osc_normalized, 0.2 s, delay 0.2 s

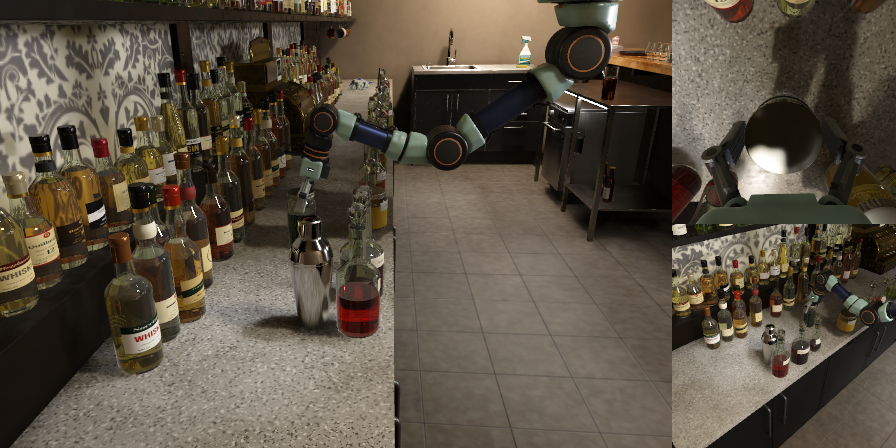R 644 16 116, 29 0 -96, 1 -100 0, 90. Base. Camera 404 1287 560, 11 -93 -36, -99 -11 -2

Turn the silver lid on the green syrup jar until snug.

[0.006, -0.001, 0.091, 0.005, 0.114, 0.001, -0.87, 0.000, 0.000, 0.000]
